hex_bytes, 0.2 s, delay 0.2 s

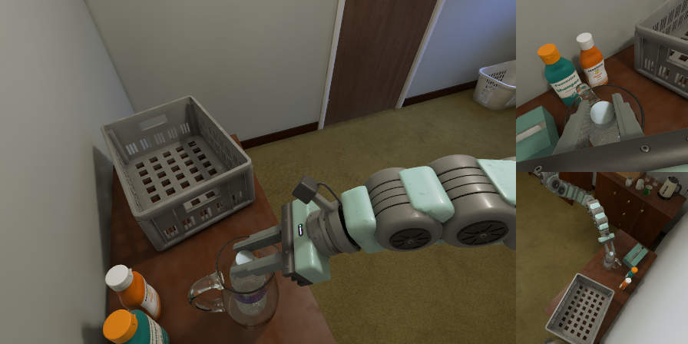R -44 416 194, -80 60 4, 5 0 100, 29. Camera 635, -3 73 68, 100 4 0

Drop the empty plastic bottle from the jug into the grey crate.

8817F679F800800800FD1
